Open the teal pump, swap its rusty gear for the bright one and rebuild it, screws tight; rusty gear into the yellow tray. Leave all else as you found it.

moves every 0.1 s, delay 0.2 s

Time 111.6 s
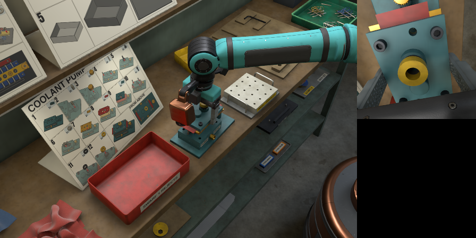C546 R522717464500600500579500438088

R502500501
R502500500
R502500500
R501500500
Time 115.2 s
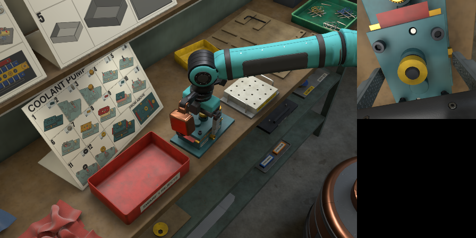C546 R522726465500600500579500439104

R505464501500517500500
R513469504500528500500
R522479507500538500500
R530490509500546500500
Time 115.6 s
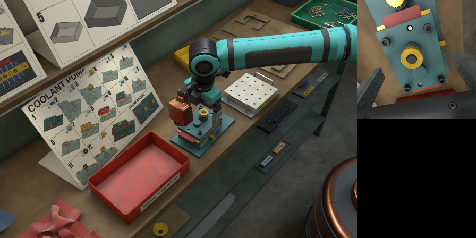C546 R524715465500600500566500425104

R533500510500547500460
R527510508500538500460
R517515505500526501460
R508512502500513500460
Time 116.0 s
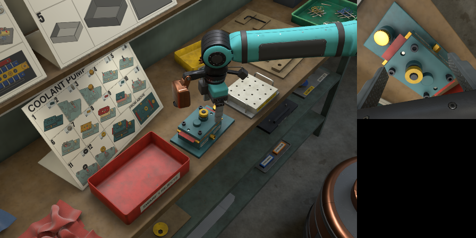C546 R534714468500600500518500402070

R503505501500505500465
R502500501
hold
hold
